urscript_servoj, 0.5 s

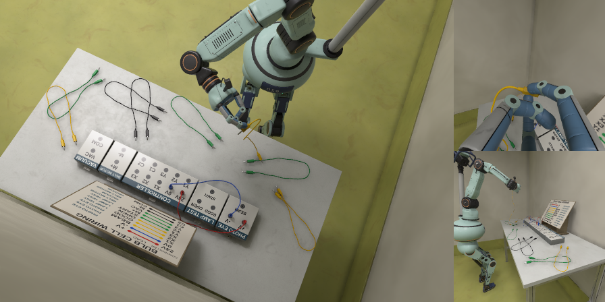R joints 54 15 105 87 98 -11, 443 -189 467, 71 70 -8, 62 -66 -42, 18, tips 0 28 100, 8 1 141, -14 6 144. Torso joints 269. Base. Camera 881 -323 1531, -31 8 -95, -9 99 11
servoj([0.9418, 0.2600, 1.8333, 1.5183, 1.7151, -0.1883])
rq_move(223)
set_thumb([0.000, 0.028, 0.100])
set_index([0.008, 0.001, 0.141])
set_middle([-0.014, 0.006, 0.144])
set_torso([0.269])
set_base([0.000, 0.000, 0.0000])

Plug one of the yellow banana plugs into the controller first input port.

servoj([0.9793, 0.4088, 1.8454, 1.5726, 1.5969, 0.0003])
rq_move(250)
set_index([-0.003, 0.000, 0.135])
set_middle([-0.005, 0.003, 0.141])
set_base([0.000, 0.000, -0.0004])
